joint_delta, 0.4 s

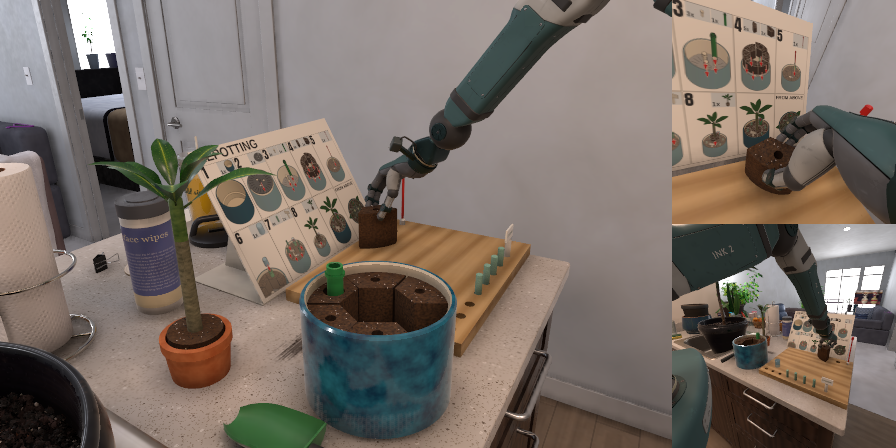R joints -15 54 87 -4 38, 728 210 1014, 11 41 -91, 97 -25 0, 44, tips 16 16 124, 24 75 125, 6 75 125. Torso joints 789. Base. Camera -84 759 1358, 82 -45 -36, -49 -87 -3

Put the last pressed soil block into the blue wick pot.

R495460516524502484t500515498i499494500m500493499 B500500500
